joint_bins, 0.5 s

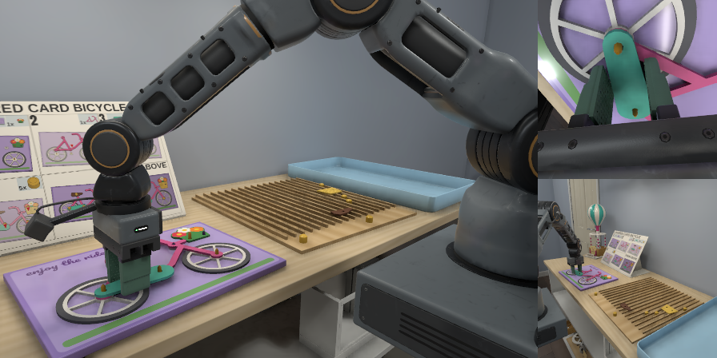R joints -50 48 82 -1 49 -43, 407 414 34, 1 0 -100, 100 6 1, 34. Torso joints 465. Base. Camera -81 584 291, 73 -65 -23, -66 -75 2

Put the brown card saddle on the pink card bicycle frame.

129 119 134 128 131 127 132 128 128 128 128
